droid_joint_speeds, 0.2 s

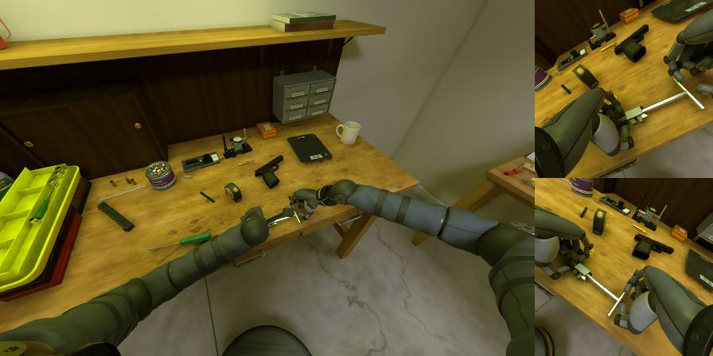R joints 62 42 -87 95 67 -37 25, 532 -84 16, -15 21 -97, 81 58 0, 12, tips 16 28 106, 17 66 109, 7 44 74, -10 40 66, -22 39 60. L joints 24 18 -56 109 -5 -89 86, 481 36 -4, 9 -22 -97, -91 -42 1, 13, tips 17 -28 106, 17 -68 108, 6 -44 66, -10 -42 58, -22 -41 53. Torso joints 802. Head 3 46. Camera 130 4 615, 69 4 -72, 5 -100 0

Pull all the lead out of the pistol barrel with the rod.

[-0.05, -0.17, -0.07, -0.12, 0.25, 0.06, -0.50, 0.88, 0.000, 0.000, 0.000, 0.000, 0.000, 0.000, 0.000, 0.000, 0.000, 0.000, 0.000, 0.000, 0.000, 0.000, 0.000, 0.04, 0.03, 0.05, 0.16, 0.08, -0.14, -0.09, 0.78, 0.000, 0.004, 0.003, 0.000, 0.000, 0.000, 0.000, 0.000, 0.017, 0.000, 0.003, 0.024, 0.002, 0.003, 0.014, 0.001, 0.00, 0.00]
